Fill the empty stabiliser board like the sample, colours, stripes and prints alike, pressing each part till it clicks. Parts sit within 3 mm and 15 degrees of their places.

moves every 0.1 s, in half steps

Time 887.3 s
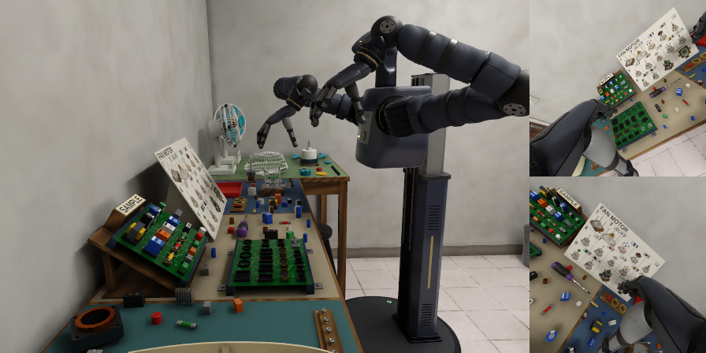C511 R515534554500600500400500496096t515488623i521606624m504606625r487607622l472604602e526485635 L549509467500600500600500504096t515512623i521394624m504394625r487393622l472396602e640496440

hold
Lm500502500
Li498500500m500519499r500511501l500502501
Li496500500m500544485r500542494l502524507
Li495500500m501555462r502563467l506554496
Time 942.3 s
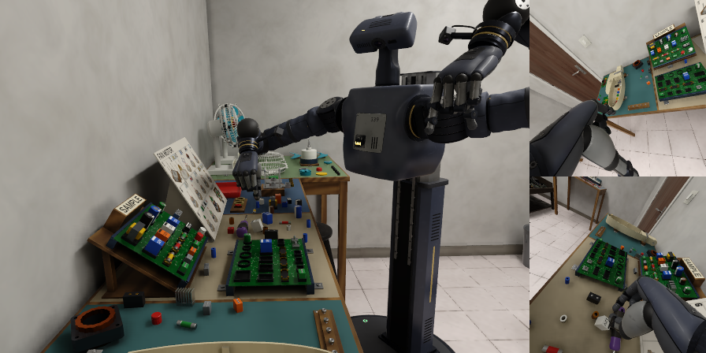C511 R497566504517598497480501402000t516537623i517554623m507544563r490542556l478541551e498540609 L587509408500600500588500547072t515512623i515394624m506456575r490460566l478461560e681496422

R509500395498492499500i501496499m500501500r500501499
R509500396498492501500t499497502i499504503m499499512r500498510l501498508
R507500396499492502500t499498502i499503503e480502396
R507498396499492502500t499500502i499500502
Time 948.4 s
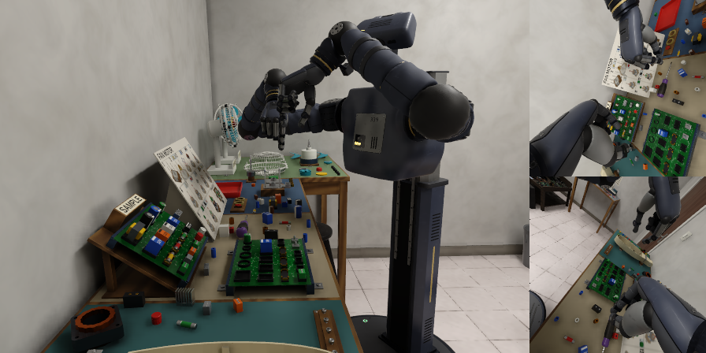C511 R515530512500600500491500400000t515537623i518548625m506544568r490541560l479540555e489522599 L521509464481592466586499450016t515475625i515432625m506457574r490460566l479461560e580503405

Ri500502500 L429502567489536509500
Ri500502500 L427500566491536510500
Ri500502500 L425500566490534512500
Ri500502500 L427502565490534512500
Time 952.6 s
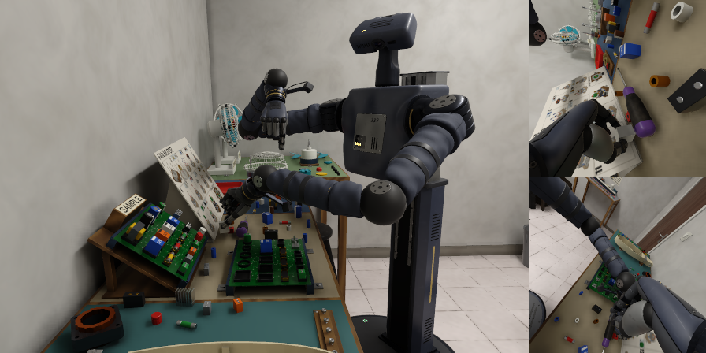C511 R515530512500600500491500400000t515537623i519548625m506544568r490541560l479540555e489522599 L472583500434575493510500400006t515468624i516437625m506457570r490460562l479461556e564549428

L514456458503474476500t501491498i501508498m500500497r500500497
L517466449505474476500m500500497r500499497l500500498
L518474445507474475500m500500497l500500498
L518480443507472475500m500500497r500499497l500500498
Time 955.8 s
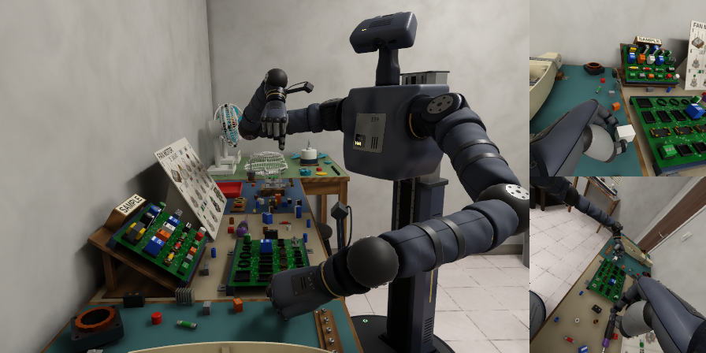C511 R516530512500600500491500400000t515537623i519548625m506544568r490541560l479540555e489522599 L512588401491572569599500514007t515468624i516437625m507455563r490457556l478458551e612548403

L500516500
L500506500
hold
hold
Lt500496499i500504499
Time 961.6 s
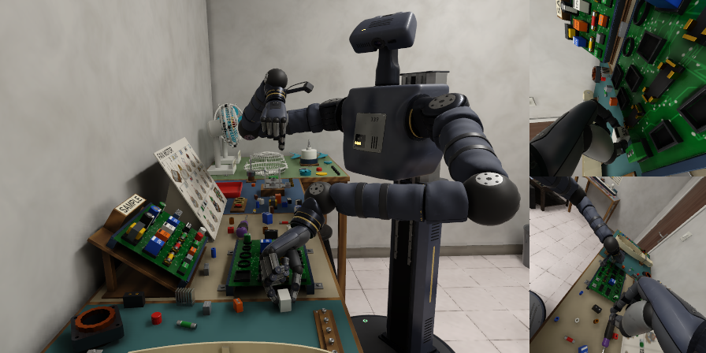C511 R515530512500600500491500400000t515537623i519549625m506544568r490541560l479540555e489522599 L511590406507579439599500512007t515469624i515438625m506457570r490460562l479460556e604541401

L500486494536500504500t500491498m500500497r500500497l500500498
L500486494538498505500m500500497r500500497l500500498
L502488494538498505500t501492498i501508498m500500497l500499498
L502488494536500504500m500500497r500499498l500499498e524482490
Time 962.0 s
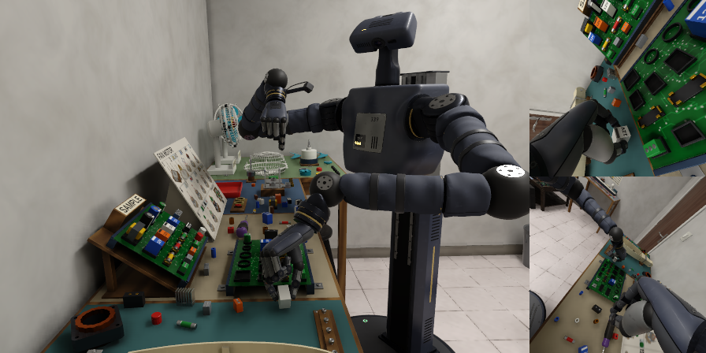C511 R515530512500600500491500400000t515537624i519548625m506544568r490541560l479540555e489522599 L511587405504594467599500513007t515469624i516438625m507456566r490460558l479460553e610538399

L502490494536500504500t501491498m500500497e521482491
Ri500502500 L500488492536498504500m500499498l500499499e521486493
L502490492536498504500r499499499l500499499
L502492494536498504500
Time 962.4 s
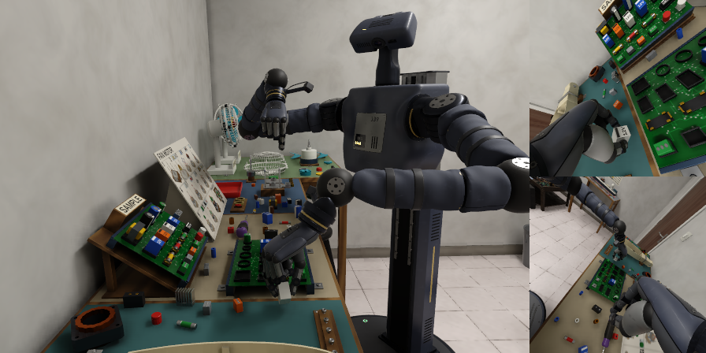C511 R515530512500600500491500400000t515537624i519548625m506544568r490541560l479540555e489522600 L511585405501600495599500513007t515469624i515437625m507456563r490459557l478458551e614535397

L502494492536498504500
L503498490538500507500t501492498m500499499r500498499
L503502490538500507500
L503506490536498504500
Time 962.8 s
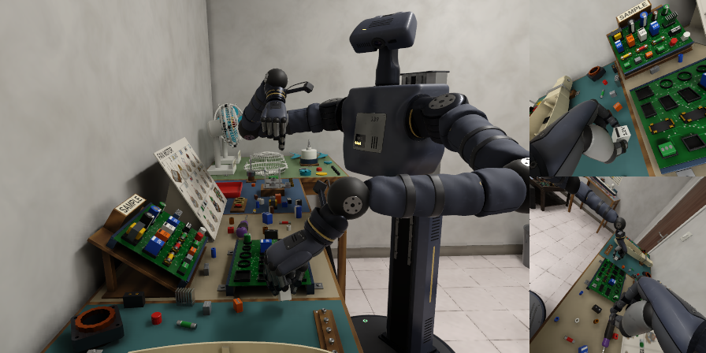C511 R516530512500600500491500400000t515537624i519548625m506544568r490541560l479540555e489522600 L511584404497597523599500514008t515469624i515437625m507455562r490457556l478458551e617535397

L502510494536498504500
L501512496536498506500
L502512494536500506500
L502512494538500505500
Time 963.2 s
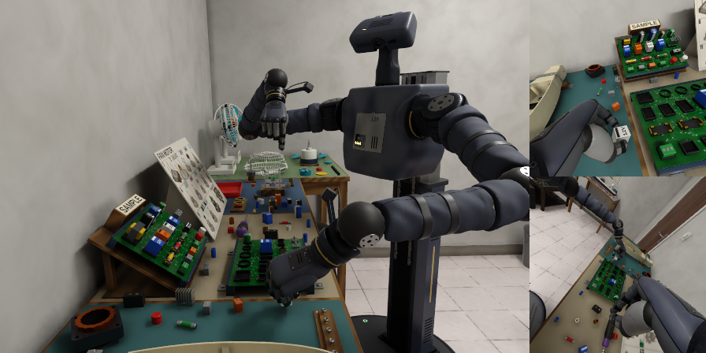C511 R515530512500600500491500400000t515537624i519548625m506544568r490541560l479540555e489522600 L511586403492587548599500515008t515469624i515437625m507455562r490457556l478458551e617540399

L501512496538498505500
L501512498536498504500
L501512498528500504500
L502514499
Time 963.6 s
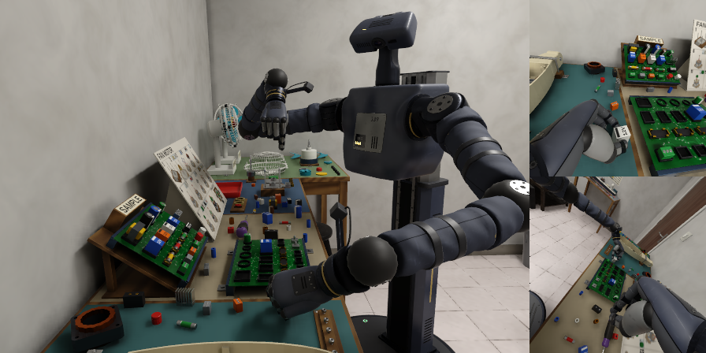C511 R515530512500600500491500400000t515537624i519548625m506544568r490541560l479540555e489522600 L511589403489571569599500516008t515469624i515437625m507455562r490457556l478458551e613546402

L502510501
hold
Rt500503499i500502500
hold
hold
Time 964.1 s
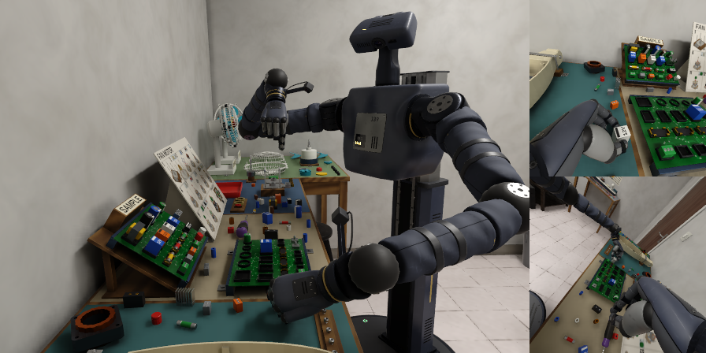C511 R516530512500600500491500400000t515537624i519548625m506544568r490541560l479540555e489522600 L512590403489570570599500516009t515469624i515437626m507455562r490457556l478458551e613547402

Lt500496499i500504499
Lt499500500i499500500
Lt500502500i500498500
Lt500503500i500497500
Lt500504500i500496500
Lt500504500i500496500m500500502r500501502l500501501
Lt500503500m500502507r500504504l500500503
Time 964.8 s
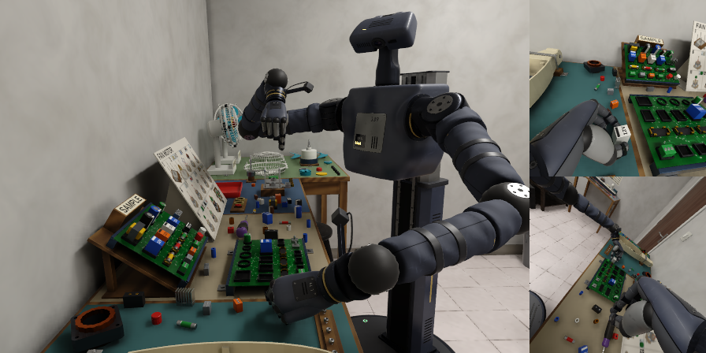C511 R515530512500600500491500400000t515537624i519548625m506544568r490541560l479540555e489522600 L512590403489571570599500515015t515473624i515432626m507455563r490457556l478458551e613547402

Lm500502508r500501505l500501504
Lm500501508r500501503l501503504
Lr500499504l501502505
hold
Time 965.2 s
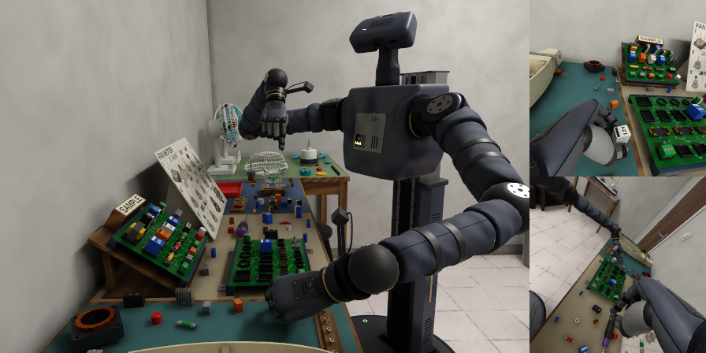C511 R515530512500600500491500400000t515537624i519548625m506544568r490541560l479540555e489522600 L512590403489571570599500515016t515475624i515431626m507457571r490459561l478461556e613547402

L500498500m499500502r500499503
L499488502492500500500r500500502l500500502
L499472502478500498500
Rt500504499 L499464504470500496500t500501500r500501501
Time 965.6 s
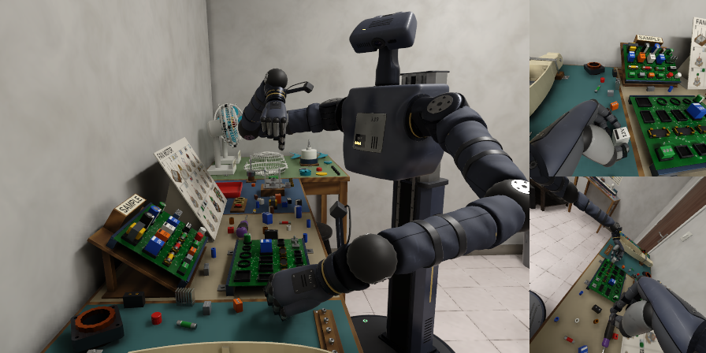C511 R515530512500600500491500400000t515537624i519548625m506544568r490541560l479540555e489522600 L512587403490576564599500515016t515475624i515431626m506457574r490459565l478461560e615544401

L499460504466500495500r500501501e516456482
L499462504466500495500e511456482
L499464504466500495500
L501466504466500495500
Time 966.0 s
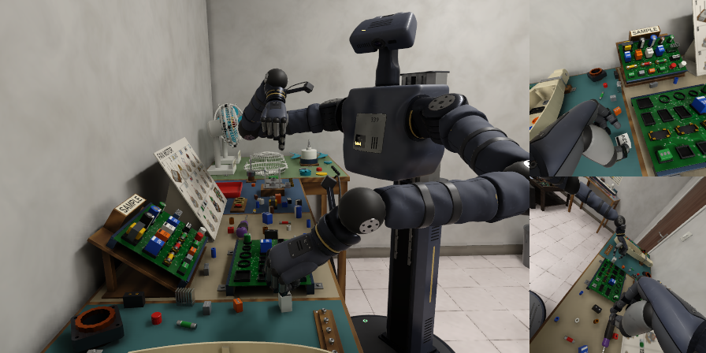C511 R515530512500600500491500400000t515537624i519548625m506544568r490541560l479540555e489522599 L511581403493589545599500516017t515476624i515431626m506457574r490460566l478461560e617535397

L501466502466500495500
L499480502466500495500
L499508502466500495500
L499528502468500495500
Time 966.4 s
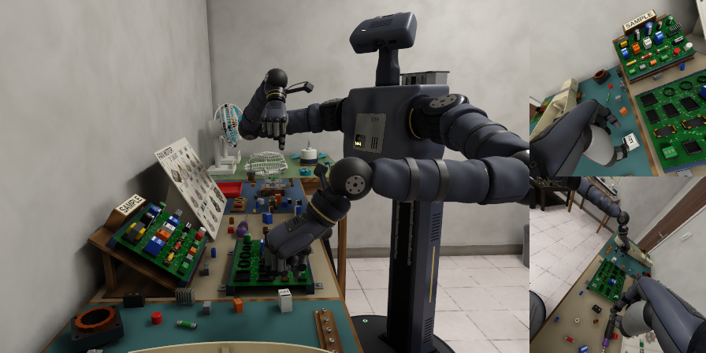C511 R516530512500600500491500400000t515537624i519548625m506544568r490541560l479540555e489522599 L512577403498598517599500516017t515476624i515431626m506457574r490460566l478461560e617531396

L499534504468500495500
L499526504474500497500
hold
L500502500
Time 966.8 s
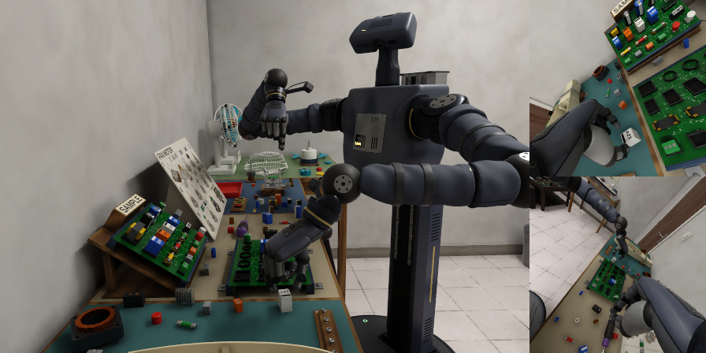C511 R515530512500600500491500400000t515537624i519548625m506544568r490541560l479540555e489522599 L511582403500600500599500516017t515476624i515431626m506457574r490460566l478461560e615532397

hold
hold
L500516506500502500500
L501528513t500495500i500505500
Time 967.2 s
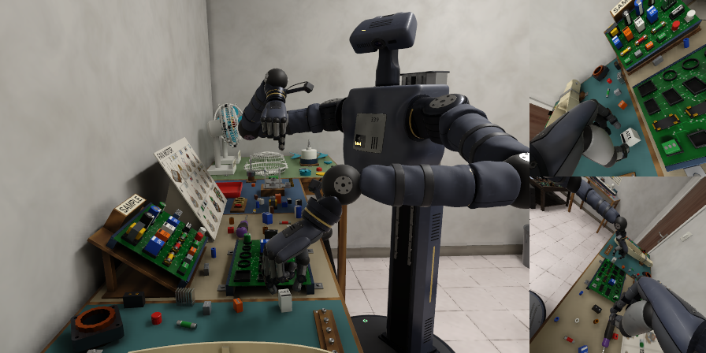C511 R516530512500600500491500400000t515537624i519548625m506544568r490541560l479540555e489522599 L511583403500600500599500515017t515476624i515431626m506457574r490460566l478461560e615533397

L500524508
L499514504t500495500i500506500
Lt500495500i500506500
Lt500496500i500506500
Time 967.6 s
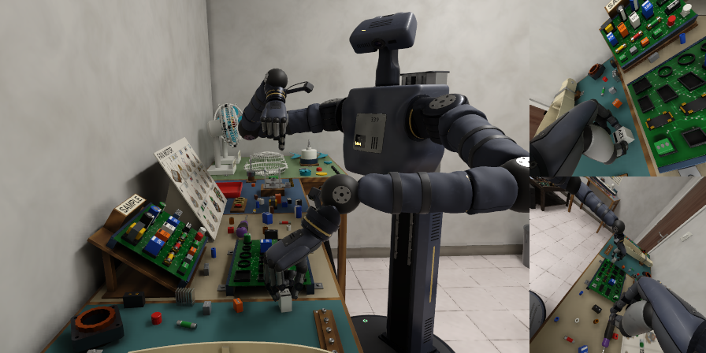C511 R515530512500600500491500400000t515537624i519549625m506544568r490541560l479540555e489522599 L511587404500600500599500515009t515470625i515436626m506457574r490460566l478461560e615535397

Lt500498499i500503499
Lt501494498i501508497m500500499r500500499l501500499
L500498500500502500500t501489496i502512495m500500497r500500497l501500497
L500486500500514500500i501510497
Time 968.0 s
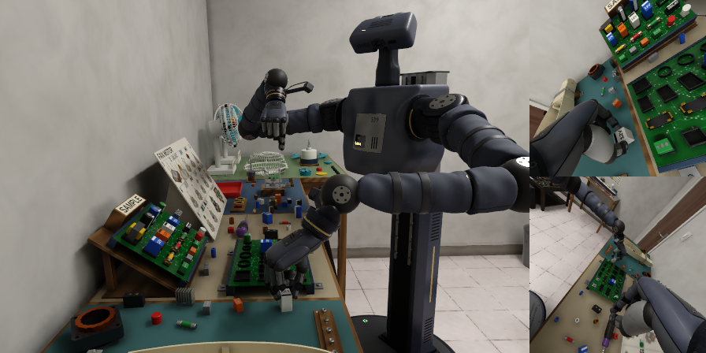C511 R515530512500600500491500400000t515537624i519549625m506544568r490541560l479540555e489522599 L511587405500600500599500514008t515470624i516439625m506456573r490460565l479461559e615535397

L499472502500528500500t501489497m500500497r500500497l501500497
L498466508500534500500t501490498m500500497r500500497l501500497
L499466512500534500500m500500497
L497468518500534500500t501491498i502509498m500500497r500500497l500500498e490484497
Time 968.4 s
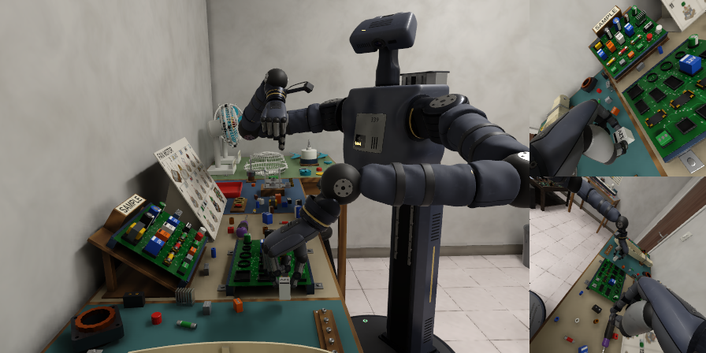C511 R515530512500600500491500400000t515537624i519549625m506544568r490541560l479540555e489522599 L511580406500600500600500491008t515470624i515439625m506456569r490460561l479461555e614532397

Ri500502500 L496472522500536500500i501508498m500500497l500500498
L495478526500536500500m500500497r500499497l500500498
L494482529500534500500
L493484531500534500500m500500497l500499499
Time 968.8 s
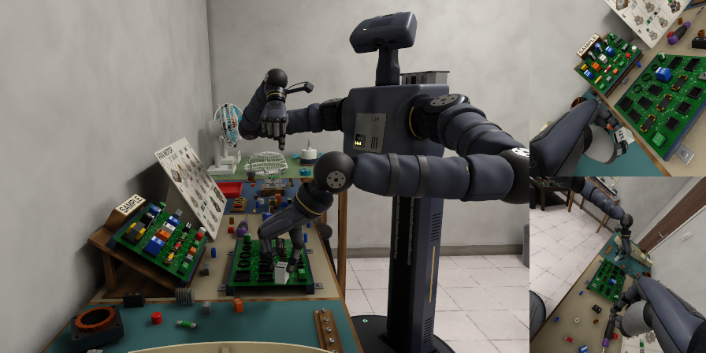C511 R516530512500600500491500400000t515537624i519549625m506544568r490541560l479540555e489522599 L510575412500600500593500464008t515470624i515438626m506456566r491459558l479461553e611530397

L493488531500536500500r499499499l500499499
L493492533500536500500
L493494533500534500500m500499499r499499499l500499499
L493496533500534500500
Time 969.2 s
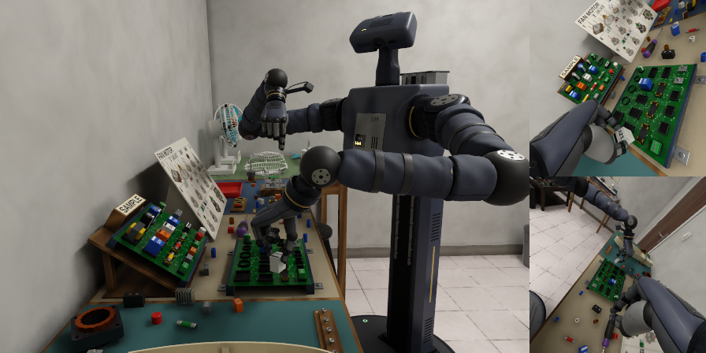C511 R515530512500600500491500400000t515537624i519549625m506544568r490541560l479540555e489522599 L508573419500600499580500440008t515470624i515438626m506456563r490458557l478460552e604531398

L493496533500534500500
L493498533501534498500r500499499l500499499
L493500533501534498500
L492500535500536500500
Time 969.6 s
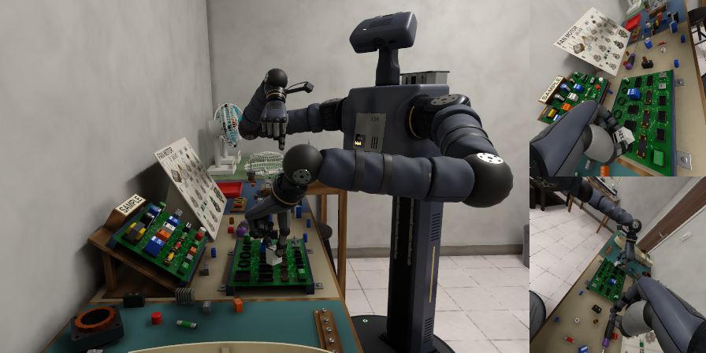C511 R516530512500600500491500400000t515537624i519549625m506544568r490541560l479540555e489522599 L507573425500600500564500423008t515470624i515438626m506455563r490458556l478459551e597533400

L494500536500536500500e466496511
L495502534500534500500
L493502533500534500500
L493504533500534500500
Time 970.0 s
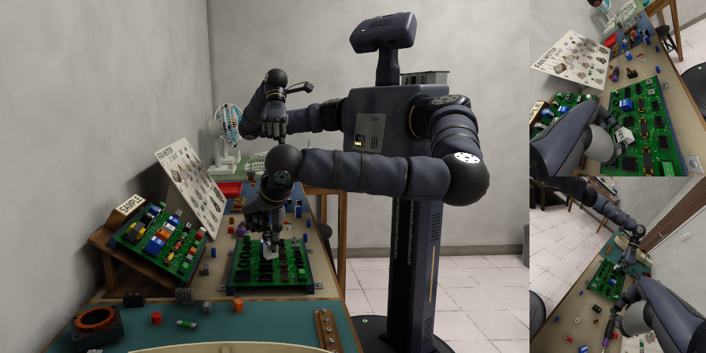C511 R516530512500600500491500400000t515537624i519549625m506544568r490541560l479540555e489522599 L505573434500600500538500407008t515470624i515438626m506455563r490457556l478458551e588533403

L493504533500534500500
L493506533500534500500
L493510531500534500500
L495514526500532500500
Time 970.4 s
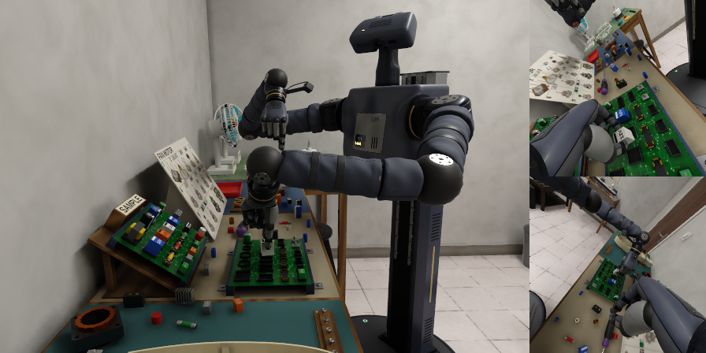C511 R515530512500600500491500400000t515537624i519549625m506544568r490541560l479540555e489522599 L503575441499600500512500401008t515470624i515438626m506455563r490457556l478458551e580534408

L496516520500528500500
L499512512500518500500
hold
hold
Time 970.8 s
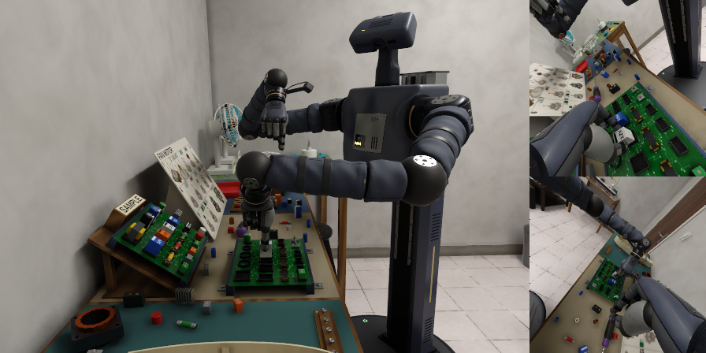C511 R515530512500600500491500400000t515537624i519549625m506544568r490541560l479540555e489522599 L503577444499600500498500400008t515470624i515438626m506455563r490457556l478458551e576535411

hold
hold
L500502500500502500500t501488496i502511496r500500501l501500501
L499504502499504498500t502477492i504522491m500500502r500500502l501501502
L499506502t504466485i507533484m500500501r500500501
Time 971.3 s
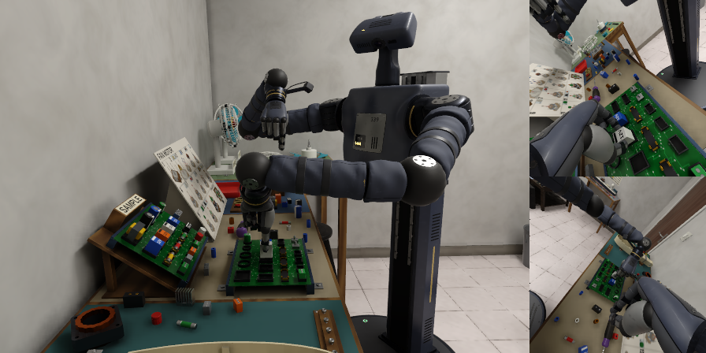C511 R515530512500600500491500400000t515537624i519549625m506544568r490541560l479540555e489522599 L503578444500600500497500400008t515469624i515439625m506455563r490457556l478458551e575535411

L499506502500500500500t504465484i507533483l501500500
L500506500i507534482m500500499l500499499
L500506500r500499499
L500514500500496500500
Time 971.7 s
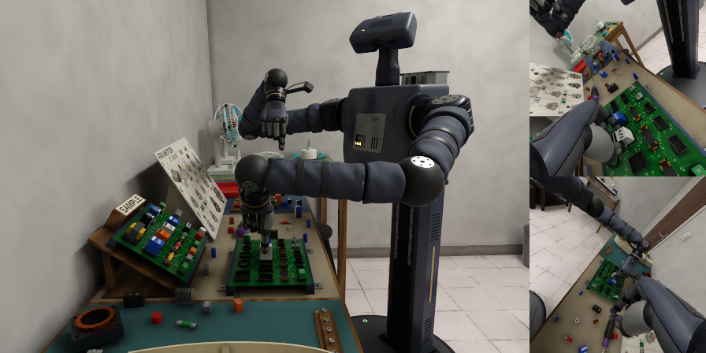C511 R516530512500600500491500400000t515537624i519549625m506544568r490541560l479540555e489522599 L502579444500600500497500400006t515468624i515439625m506455563r490457557l478458551e575535412

L501522498500494500500
L501530496500492500500
L501540496498492499500
L501538496499496498500
